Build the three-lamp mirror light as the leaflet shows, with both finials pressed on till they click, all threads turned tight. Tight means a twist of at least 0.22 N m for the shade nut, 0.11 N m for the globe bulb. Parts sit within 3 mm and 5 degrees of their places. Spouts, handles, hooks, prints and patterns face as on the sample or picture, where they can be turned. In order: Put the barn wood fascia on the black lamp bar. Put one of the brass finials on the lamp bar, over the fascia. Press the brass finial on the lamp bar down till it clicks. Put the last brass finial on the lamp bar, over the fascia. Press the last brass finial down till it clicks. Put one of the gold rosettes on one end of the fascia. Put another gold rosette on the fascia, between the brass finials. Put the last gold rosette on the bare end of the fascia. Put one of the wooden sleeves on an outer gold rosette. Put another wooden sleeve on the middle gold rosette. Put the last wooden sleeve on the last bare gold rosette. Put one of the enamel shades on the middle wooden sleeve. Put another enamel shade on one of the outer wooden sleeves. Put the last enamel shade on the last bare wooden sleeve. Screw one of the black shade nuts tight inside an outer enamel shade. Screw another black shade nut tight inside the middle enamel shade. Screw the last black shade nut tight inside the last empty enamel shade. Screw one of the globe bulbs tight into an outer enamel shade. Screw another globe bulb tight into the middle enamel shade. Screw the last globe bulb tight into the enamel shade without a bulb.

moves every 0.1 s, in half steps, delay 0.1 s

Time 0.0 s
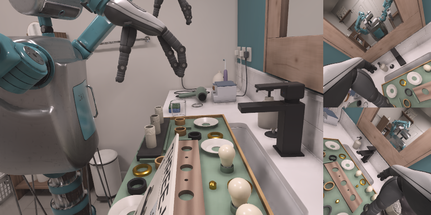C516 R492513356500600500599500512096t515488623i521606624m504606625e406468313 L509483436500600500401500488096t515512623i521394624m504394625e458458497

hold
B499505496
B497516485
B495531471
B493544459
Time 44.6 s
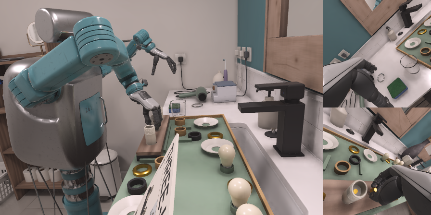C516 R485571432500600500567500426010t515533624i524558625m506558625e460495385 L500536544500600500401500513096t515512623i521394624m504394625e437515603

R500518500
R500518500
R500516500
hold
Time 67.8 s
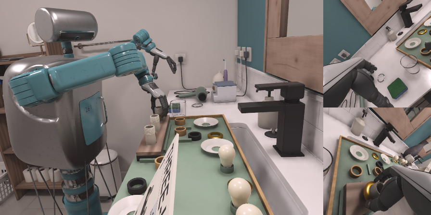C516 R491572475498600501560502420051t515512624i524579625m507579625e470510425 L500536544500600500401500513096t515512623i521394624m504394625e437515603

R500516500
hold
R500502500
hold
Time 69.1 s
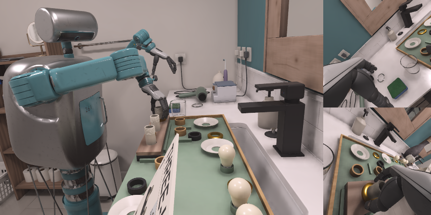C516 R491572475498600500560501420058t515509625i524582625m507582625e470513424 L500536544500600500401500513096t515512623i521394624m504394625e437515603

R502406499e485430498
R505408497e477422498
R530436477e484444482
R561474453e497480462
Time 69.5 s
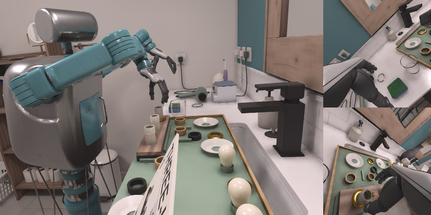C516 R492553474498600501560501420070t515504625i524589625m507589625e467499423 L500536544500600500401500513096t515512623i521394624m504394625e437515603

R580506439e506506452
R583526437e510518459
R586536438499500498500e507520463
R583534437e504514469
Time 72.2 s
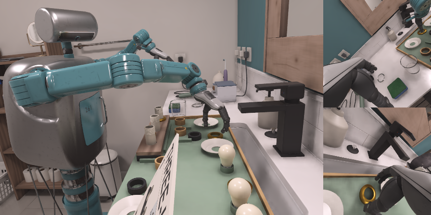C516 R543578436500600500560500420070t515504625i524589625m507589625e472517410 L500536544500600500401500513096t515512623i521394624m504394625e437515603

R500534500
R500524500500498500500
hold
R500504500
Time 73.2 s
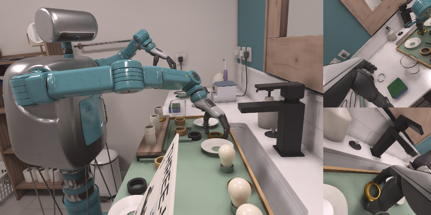C516 R543585436500600500561500421062t515508625i524584625m507586625e472521410 L500536544500600500401500513096t515512623i521394624m504394625e437515603

Rt500504500i500495500m500495500
Rt500504500i500495500m500495500
Rt500504500i499500500m500495500
Rt500499500m500495500
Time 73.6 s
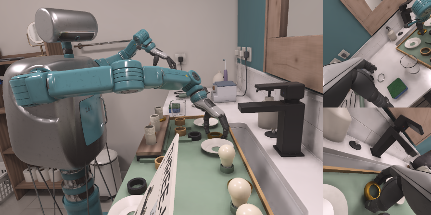C516 R543585436500600500561500421055t515511625i524580625m507583625e472521410 L500536544500600500401500513096t515512623i521394624m504394625e437515603

Rm500495500
Rt500500499m499500500
Rt500506500i500497500m500498500
Rt501511499i500495500m500495499
Rt501514499i500493500m500493499
hold
R500494500t500513499i499492499m500492499
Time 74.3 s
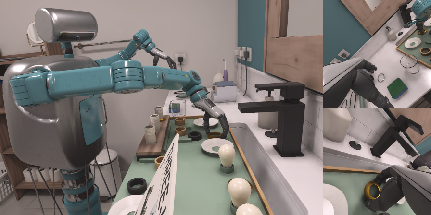C516 R543585436500600500561500421052t515513624i524580626m507580625e472521410 L500536544500600500401500513096t515512623i521394624m504394625e437515603

R500482500
R497458499t501514499
R493432500t501514498i500493499m500493498e496456490
R472424503t501509498i500494499m500494499e494446478
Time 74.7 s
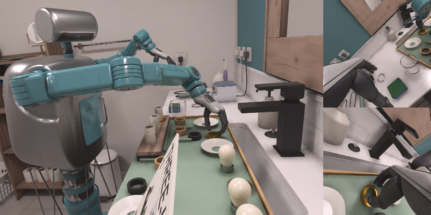C516 R542579436500600500561500421034t516524624i523573625m507573624e472519409 L500536544500600500401500513096t515512623i521394624m504394625e437515603

R441428511t500507499i500494500m500494500e489442462
R435450512t499497502i501499501m500499502e487452463
R462476507t499497502i501499501m500498501e494478483
R490494504501502502500t499499502i501498501m500497501
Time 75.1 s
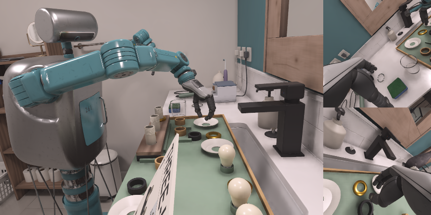C516 R532566438501600500561500421025t516529624i524568625m507569625e469507403 L500536544500600500401500513096t515512623i521394624m504394625e437515603

Rt500503500i500496500m500495500
Rt500505500i500495500m500495500
Rt500505500i500495500m500495500
R500500500i500495500m500495500
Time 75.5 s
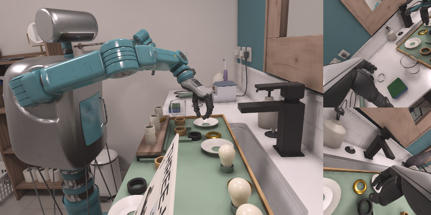C516 R531565438500600500560500420017t515531624i524564625m507563625e469507402 L500536544500600500401500513096t515512623i521394624m504394625e437515603

Rt500504500i500495500m500495500
Rt500504500i500495500m500495500
Rt500505500i500495500m500495500
Rt500505500i500494500m500495500
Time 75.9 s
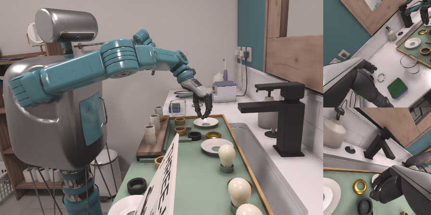C516 R531565438500600500560500420006t516536625i524557626m507557625e469507402 L500536544500600500401500513096t515512623i521394624m504394625e437515603

Rt500505500i500494500m500495500
R504502500t499494500i500506500m500507500
R515508498t499487500i500515500m500514500
R530518496t500482500i500519500m500518500
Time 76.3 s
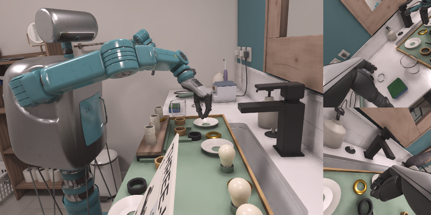C516 R532566438500600500560500420005t515537625i524556626m507557625e469507403 L500536544500600500401500513096t515512623i521394624m504394625e437515603

R546532495t500482500i500519500m500518500
R545540496t500482500i499517500m500518500
R527538498t500482500i499517500m500518500
R509526499499500498500
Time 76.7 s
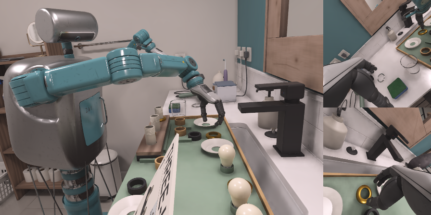C516 R540573437499600500560501420051t515514625i524580626m507580626e471513408 L500536544500600500401500513096t515512623i521394624m504394625e437515603

hold
R500502500
hold
hold
hold
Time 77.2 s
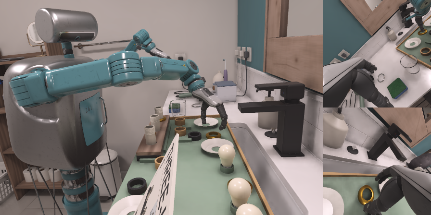C516 R541575437500600500560500420070t515505625i523589626m507589625e471515409 L500536544500600500401500513096t515512623i521394624m504394625e437515603

R500512500
R500524500
R500536500500498500500
R502542499
R500538500
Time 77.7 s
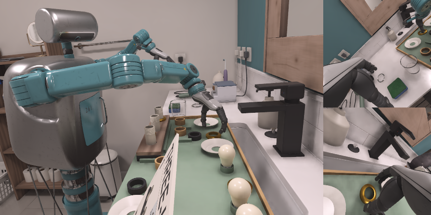C516 R541579437500600500561500420070t515505625i523589626m507589625e472518409 L500536544500600500401500513096t515512623i521394624m504394625e437515603

R500524500
R500510500
hold
R500502500
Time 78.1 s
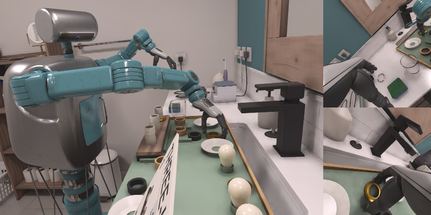C516 R541585437500600500561500421070t515505625i523589626m507589625e472521409 L500536544500600500401500513096t515512623i521394624m504394625e437515603

hold
Rt500501500m500497500
Rt500503500i500498500m500495500
hold
Rt500503500i500498500m500495500
Rt500503500i500497500m500495500
Rt500503500m500495500
Rt500503500i500497500m500495500
Rt500503500i501497500m500495500
Rt500504500m500495500
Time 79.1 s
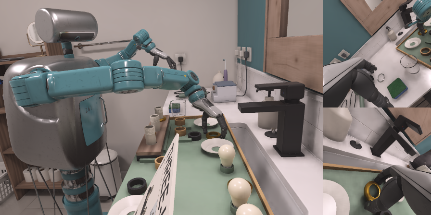C516 R541585437500600500561500421059t515510625i524584626m507583625e472521409 L500536544500600500401500513096t515512623i521394624m504394625e437515603

Ri500496500m500495500
Rt500504500i500496500m500495500
Ri500496500m500498500
Rt500499500i500500499m500499500
Rt500504499i500498499m499497499
Rt500510499i499496499m499495499
Rt501514499i499494500m499493499
R500498500t501513499
R500488500t501513499i500492500m500492499e499484503
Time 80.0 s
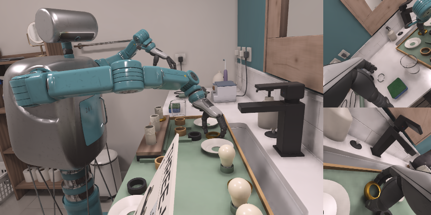C516 R541585437500600500561500421052t515513624i524580625m506580625e472521409 L500536544500600500401500513096t515512623i521394624m504394625e437515603

R500472500e500480500
R497446502t501513498e497466495
R487426501i499493499
R459424506
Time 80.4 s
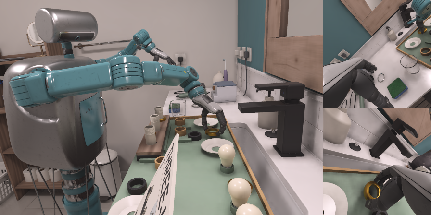C516 R541579437500600500561500421052t515513625i524579626m506579625e472517409 L500536544500600500401500513096t515512623i521394624m504394625e437515603

R427434512
R411444515
R404452517501502502500e485456467
R403456518e483458473
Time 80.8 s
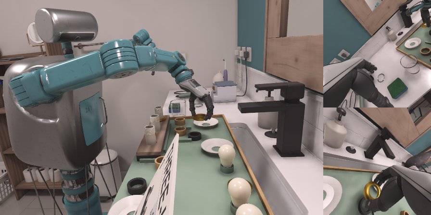C516 R528565439501600500561500421052t515512624i524579625m506579625e469506401 L500536544500600500401500513096t515512623i521394624m504394625e437515603

R402456516e483460480 Le502500499
R400456517e479450489
R400460517e474438500
R400466517e468430506
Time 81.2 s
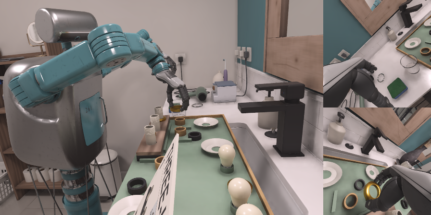C516 R507555443501600501561500420052t515512624i524579625m506579625e465496396 L500536544500600500401500513096t515512623i521394624m504394625e437515603

R404478517e469436514
R432510511499502503500e479456520
R464540506e498490515
R488546503t500514498
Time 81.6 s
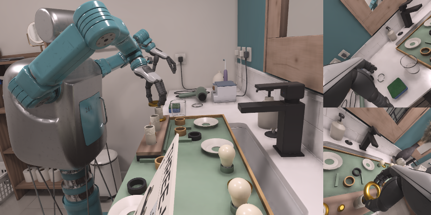C516 R488551446501600500560500420052t515512624i524579625m506579625e459484398 L500536544500600500401500513096t515512623i521394624m504394625e437515603

R497536502
R498518501
hold
hold
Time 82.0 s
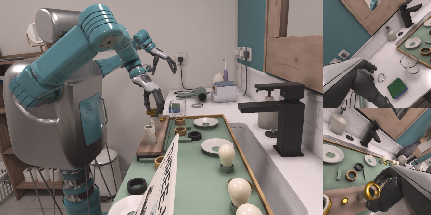C516 R487559446500600500560500420052t515512624i524579625m506579625e461486400 L500536544500600500401500513096t515512623i521394624m504394625e437515603

hold
R503506501
R503512501
R503514501
R502516499
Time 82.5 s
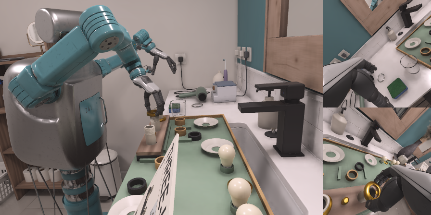C516 R487560446500600500560500420052t515512624i524579625m506579625e461487400 L500536544500600500401500513096t515512623i521394624m504394625e437515603

R500522500
R499528498
R500536500
R500542500
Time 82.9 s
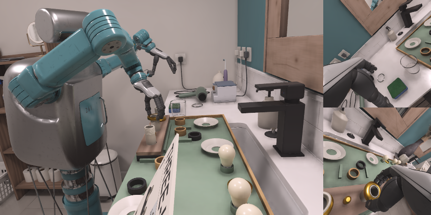C516 R487565446500600500560500420052t515512624i524579625m506579625e463490400 L500536544500600500401500513096t515512623i521394624m504394625e437515603

R500544500
R500540500
R500532500
R500520500
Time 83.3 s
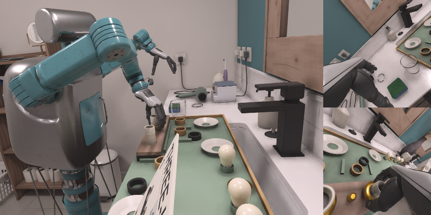C516 R487574446500600500560500420052t515512624i524579625m506579625e465495402 L500536544500600500401500513096t515512623i521394624m504394625e437515603

Re500500504
R500502500
hold
hold
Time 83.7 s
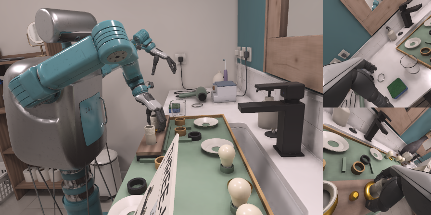C516 R487576446500600500560500420052t515512624i524579625m506579625e466496403 L500536544500600500401500513096t515512623i521394624m504394625e437515603

R500500500500498500500t500507500i499497500m500497500
Rt501500500i500500501m500499500
Rt500499500i500501500m500501500
Rt500499500i500502500m500502500
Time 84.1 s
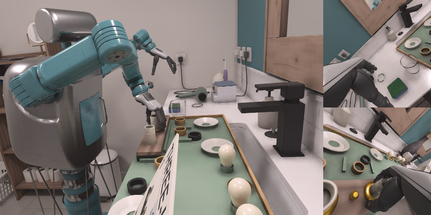C516 R487576446500600500561500420054t515511624i524579626m506579626e466496403 L500536544500600500401500513096t515512623i521394624m504394625e437515603

R500490500t500499500m500503500
R500474500t500498500i500503500m500503500
R500448500t500495500i500507500m500507500
R502426499t500496500
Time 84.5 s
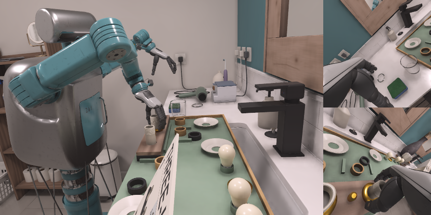C516 R487572446500600500561500420059t515509624i524582626m506583626e465494402 L500536544500600500401500513096t515512623i521394624m504394625e437516603

R505414492500502500500
R512416481500504500500e470456474
R527442453500506500500e472472458
R544470426500508500500
